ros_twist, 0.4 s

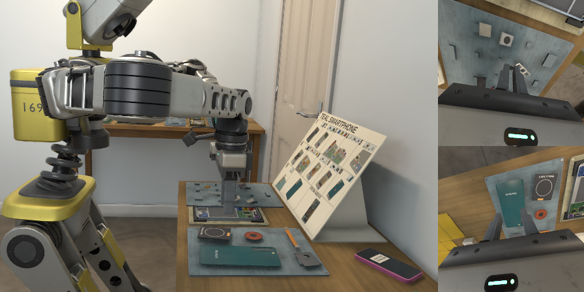R 374 -217 126, 0 0 -100, -6 100 0, 40. L 402 174 48, 1 0 -100, -99 -10 -1, 9. Base. Camera 308 -992 423, 5 97 -22, 100 -4 5

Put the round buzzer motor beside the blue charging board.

right_twist: {linear: {x: 0.000, y: 0.000, z: 0.000}, angular: {x: 0.00, y: 0.00, z: 0.00}}
right_gripper: {position: 0.040}
left_twist: {linear: {x: -0.098, y: -0.203, z: 0.002}, angular: {x: -0.01, y: 0.02, z: -0.06}}
left_gripper: {position: 0.007}
cmd_vel: {linear: {x: 0.000, y: 0.000}, angular: {z: 0.000}}
